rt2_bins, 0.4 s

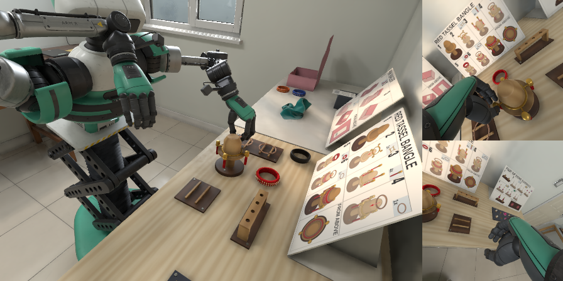R 373 -109 224, 0 0 -100, 91 -42 0, 23, tips 15 28 125, 21 66 125, 4 66 125, -13 67 122, -28 68 109. L 532 148 98, 0 -2 -100, -100 1 0, 10, tips 16 -33 124, 21 -58 125, 4 -59 125, -12 -52 122, -28 -55 109. Base. Camera 765 -470 503, -40 73 -55, 86 51 6

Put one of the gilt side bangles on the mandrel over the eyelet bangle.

0 128 128 128 128 128 128 193 128 128 128 128 128 128 128 128 128 128 128 128 128 128 128 151 161 133 130 129 143 120 128 145 128 128 110 128 128 112 128 128 108 128 128 108 128 128 128 128
